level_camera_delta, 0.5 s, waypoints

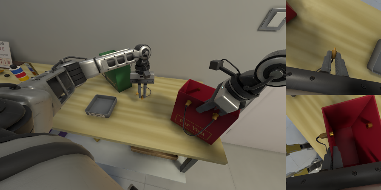R 204 304 251, -31 91 26, 64 0 77, 3. L -3 395 411, 0 95 -30, -100 0 2, 11. Base. Head 33 44. Camera 474, 0 69 72, 100 0 0

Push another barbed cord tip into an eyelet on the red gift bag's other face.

R512500488500456500497 L509481490500482500489 E500500
